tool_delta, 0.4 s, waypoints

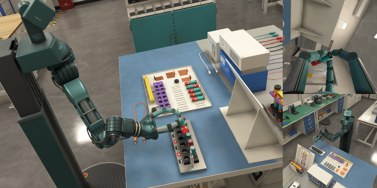R 25 661 758, 98 -14 11, -12 -97 -20, 18, tips 0 -17 151, 12 7 151, -17 10 151. Base. Camera 880, -10 57 82, 98 18 0

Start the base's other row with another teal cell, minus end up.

R468470489493480553486t500510496i496493497m510489493 B500500500
